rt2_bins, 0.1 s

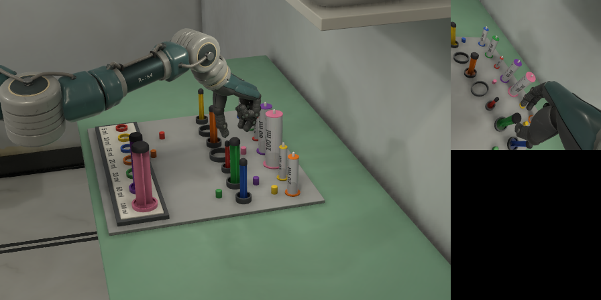R 654 -135 144, 0 0 -100, 80 60 0, 34, tips 15 23 124, 24 71 125, 6 71 125, -10 40 66, -21 39 60. Camera 590 -1510 805, 3 89 -46, 100 -4 -2

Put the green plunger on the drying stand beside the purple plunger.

0 127 128 125 128 128 128 166 128 128 128 128 128 128 128 128 128 128 128 128 128 128 128
